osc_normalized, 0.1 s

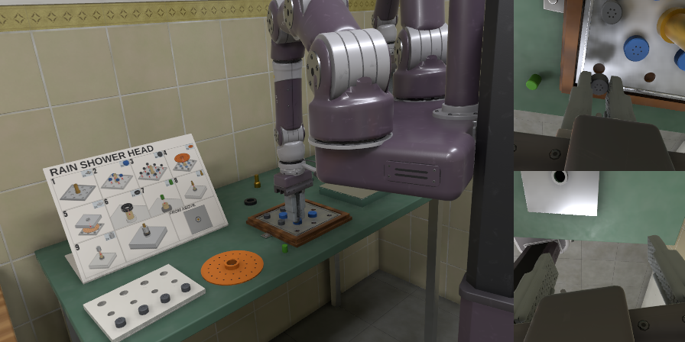R 263 -491 316, 0 0 -100, 0 -100 0, 94. L 337 -55 64, -1 0 -100, -24 -97 0, 18. Base. Camera -211 756 510, 61 -73 -31, -79 -61 -10

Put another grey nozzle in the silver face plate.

[0.000, 0.000, 0.000, 0.000, 0.000, 0.000, -1.00, -0.001, -0.002, -0.024, 0.000, 0.000, 0.000, 1.00, 0.000, 0.000, 0.000]
